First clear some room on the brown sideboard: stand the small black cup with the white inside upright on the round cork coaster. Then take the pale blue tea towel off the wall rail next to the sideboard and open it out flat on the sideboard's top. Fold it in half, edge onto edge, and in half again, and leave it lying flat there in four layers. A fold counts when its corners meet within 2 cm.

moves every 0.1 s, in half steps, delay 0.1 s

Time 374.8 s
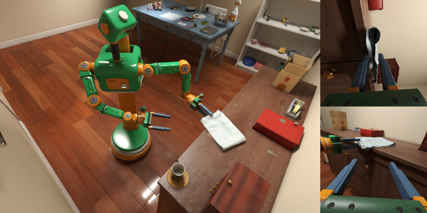C546 R525676391599510496496500400080e418659410 L589681408559500419500400500024e544631465

L498506504
L497506502500500500493
L498504501
L498502501
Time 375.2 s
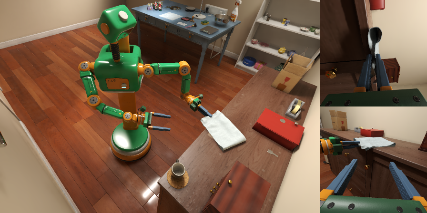C546 R525676391599510496496500400080e418659410 L589683408559500419500400500009e544632464

hold
hold
L498498501499500498495
L498498501499500498495
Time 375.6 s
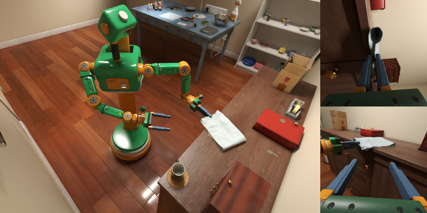C546 R525676391599510496496500400080e418659410 L589683408559500419500400500007e544633464

hold
hold
hold
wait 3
L498494501501500502500
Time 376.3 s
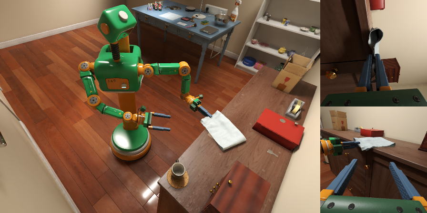C546 R525676391599510496496500400080e418659410 L589683408559500419499400500007e544633464

L498488501
L497480499501500502500
L498474497502500503500
L501470494503500505500
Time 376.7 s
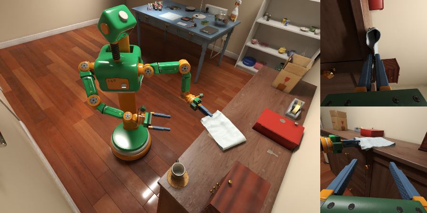C546 R525676391599510496496500400080e418659410 L589680407560502420501400498007e544630465

L503470491506500506500
L506470487509500506500
L506472484509500506500
L505472482507500507500
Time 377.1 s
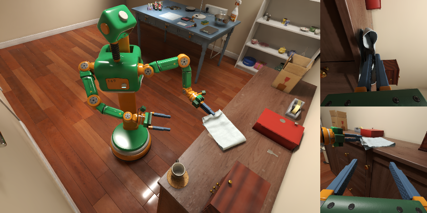C546 R525676391599510496496500400080e418659410 L590674404560510420506400492007e542622469

L503472483507502507500
L502478489508502504500
L503486493505500504500
L501492497
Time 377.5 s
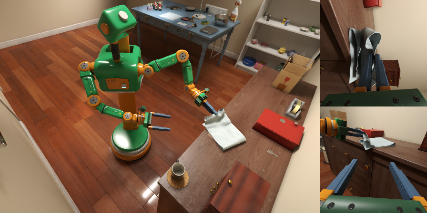C546 R525676391599510496496500400080e418659410 L592669401558517421510401486007e539616470

hold
hold
L499494496500500500500
L502486489503500501500
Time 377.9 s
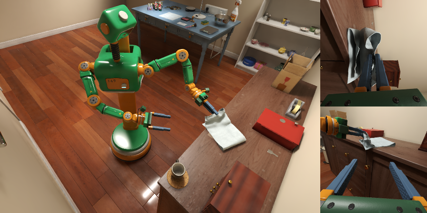C546 R525676391599510496496500400080e418659410 L592668400558518421511402486007e539615471

L507476481505500504500
L511468473508500504500
L512464468508500504500
L513460465506500506500
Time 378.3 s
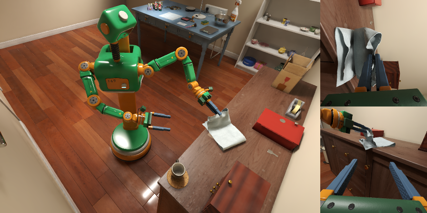C546 R525676391599510496496500400080e418659410 L594663395558523422514403481007e537612470

L513460465505500504500
L513460465
L512460463500502500500
L512462463
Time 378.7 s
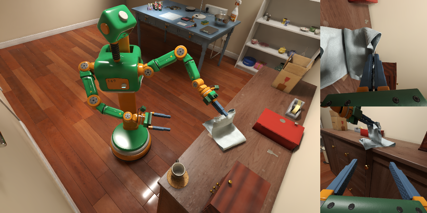C546 R525676391599510496496500400080e418659410 L598654387557528423517404478003e537609467

L515462464
L515462464496500498500
L513462462495500496500
L515460461494500494500
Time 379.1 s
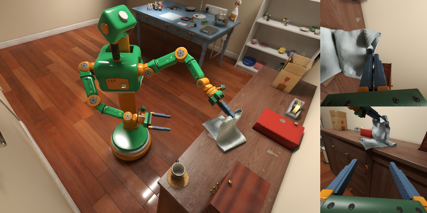C546 R525676391599510496495500400080e418659410 L602646378557527422516404479003e537609462

L515460461491500494500
L515462461491500494500
L515466461493500493500
L515468464490500492500
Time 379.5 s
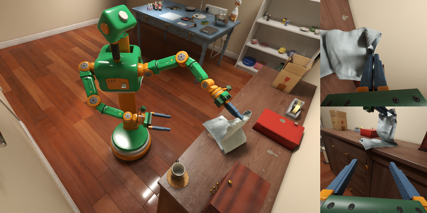C546 R525676391599510495495500400080e418659410 L606638369558521421513402483003e538612455

L511474466490500492500
L511478469490500492500
L509480470490502492500
L509482475490500492500
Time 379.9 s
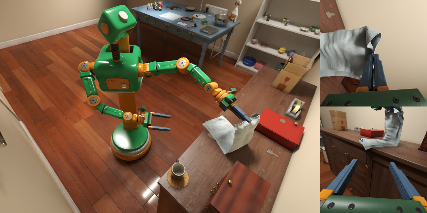C546 R525676391599510496495500400080e418659410 L609632360558513420508401490003e540618448

L509486484491500494500
L503490493494500494500
L499494503
L494494502497500499500
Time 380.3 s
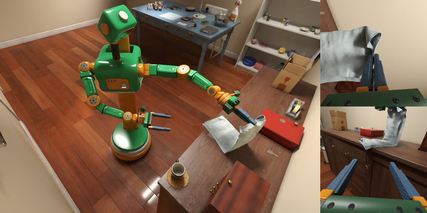C546 R525676391599510496496500400080e418659410 L612630356559507420504400494003e540626442

L492496503
hold
hold
hold
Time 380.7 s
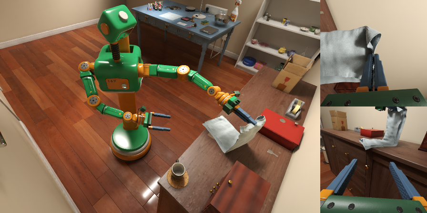C546 R525676391599510496496500400080e418659410 L612630356559507420504400495003e540626442

hold
hold
L488500508502500499500
L486506514503500501500
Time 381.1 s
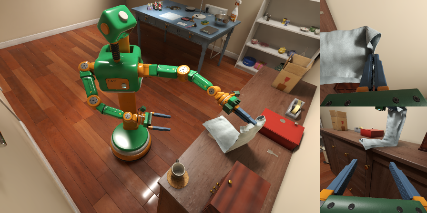C546 R525676391599510496496500400080e418659410 L612630356559507420504400494003e540626442

L483516525505500504500
L483524533506500506500
L482530538509498506500
L480534542509498506500
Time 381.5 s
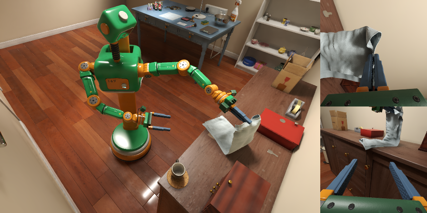C546 R525676391599510496496500400080e418659410 L609635361558511420507401491003e541621447

L481534544509498506500
L482536541509500506500
L482536538508500504500
L481536537507500503500
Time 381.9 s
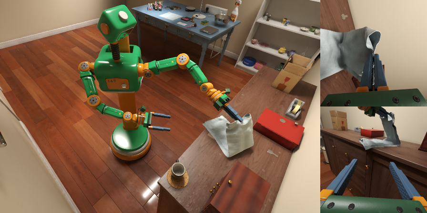C546 R525676391599510496496500400080e418659410 L605643369558519421512402485003e540615455

L482534538508500504500
L482536538508500504500
L481534537
L481534537504500502500e496494512
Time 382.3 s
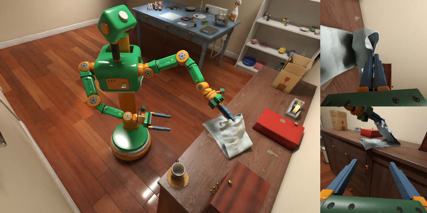C546 R525676391599510496496500400080e418659410 L601651377557524422514403481003e539613460

L483536535e497496509
L482534534502500499500e501504512
L483534533
L484534534
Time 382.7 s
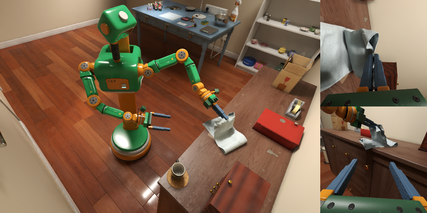C546 R525676391599510496496500400080e418659410 L598659385557524422515403481003e539612464

L483532533499500498500
L484530530
L487528528498500497500
L489524524495500496500
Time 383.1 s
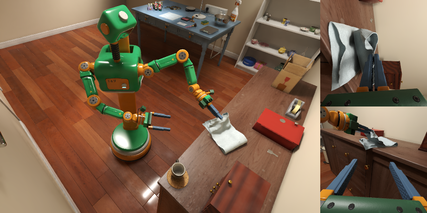C546 R525676391599510496496500400080e418659410 L594666391558523422514403482003e539614467

L488522522495500496500
L490522521495500496500
L492516517
L493510512499498498500
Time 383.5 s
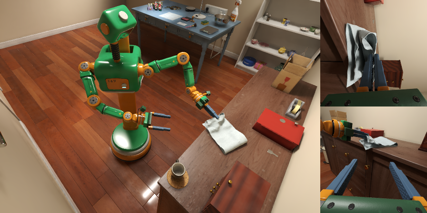C546 R525676391599510496496500400080e418659410 L593671396558518421511402486003e540617467

L494504506499498498500
hold
hold
L499502506
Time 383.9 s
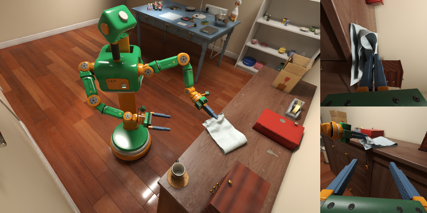C546 R525676391599510496496500400080e418659410 L592672397559517421510401486003e541618467

L498506508499500498500
L498510511496500498500
L497512514
L496512515497502499500
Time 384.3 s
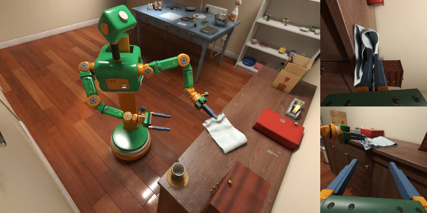C546 R525676391599510496496500400080e418659410 L592674399559516421509401488003e541620467

L494512513498502497500
L493510512498500497500
L493510512
L495508511497500499500
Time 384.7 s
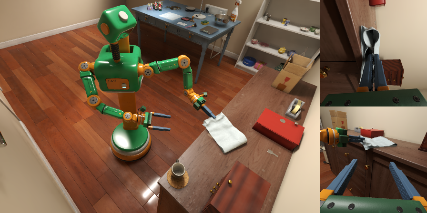C546 R525676391599510496496500400080e418659410 L591677401558513420508401489003e542622466

L496506508
hold
hold
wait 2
L501492497
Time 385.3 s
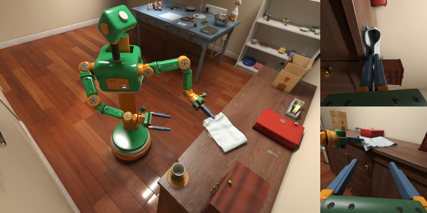C546 R525676391599510496496500400080e418659410 L591678402558512420508401490003e542624466

L503484493503498501500
L507476486507498503500
L510468479508500504500
L512460471506500506500
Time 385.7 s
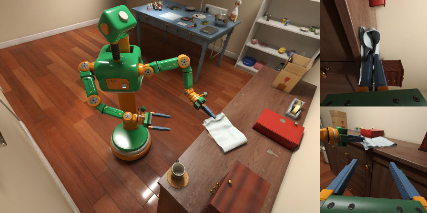C546 R525676391599510496496500400080e418659410 L592675400559515421509401488003e542621467

L513454465506500506500
L515450461508500504500
L517448457508500504500
L518444455
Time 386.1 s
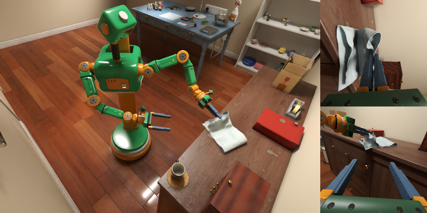C546 R525676391599510496496500400080e418659410 L596666392558523422513403482003e539615467

L518442455501500502500
L517444453
L518442452496500498500
L520442451494500494500
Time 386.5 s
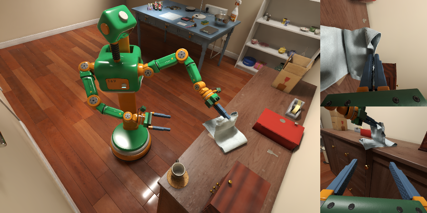C546 R525676391599510496495500400080e418659410 L600654382558526423515403479003e538612463

L521442448491500494500
L521444448490502492500
L520448451490502492500
L520456453487500492500
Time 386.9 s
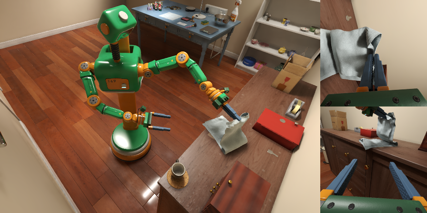C546 R525676391599510495495500400080e418659410 L605642369558520421511402483003e539614455

L516466458487500492500
L512476468490500492500
L509486482493498493500
L501506504499498498500
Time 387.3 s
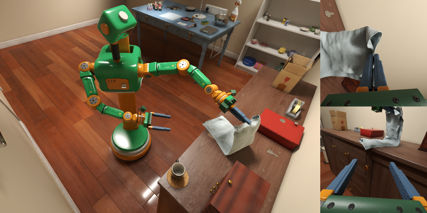C546 R525676391599510495495500400080e418659410 L609634359559512420507401490003e540621446

L488524525505500504500
L482532538507500507500
L481538544509500506500
L479542545509498506500e497476528
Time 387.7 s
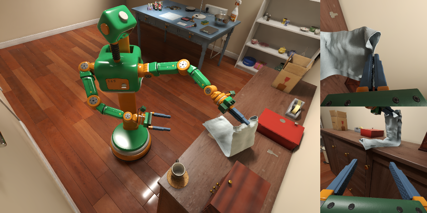C546 R525676391599510496496500400080e418659410 L609638362559515420509401488003e541620449

L479542545509498506500e495476525
L479542548509500506500e496484527
L479542548508500504500e497492528
L482540545505498504500e499496524
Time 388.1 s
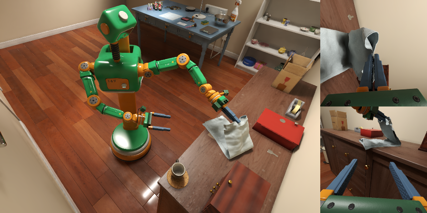C546 R525676391599510496496500400080e418659410 L604648371558522421513402482003e540615456

L481540544504498502500
L482540541503500501500
L482540541
L482540541500500500500
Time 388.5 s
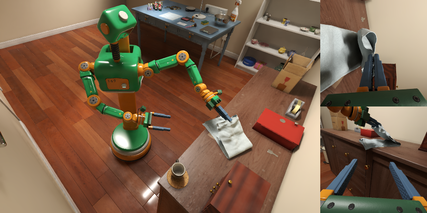C546 R525676391599510496496500400080e418659410 L600657381558525422515403480003e540614462

L483538540499500498500
L484534534498500497500
L485530532498500497500
L486530529495500496500
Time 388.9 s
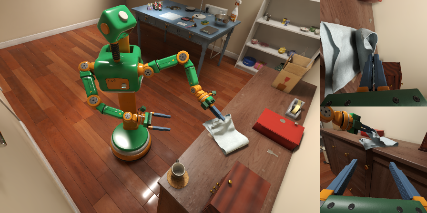C546 R525676391599510496496500400080e418659410 L597665389558523422514403481003e540616466

L488528525495500496500
L491522523495500496500
L490520521495498496500
L491516518495498496500
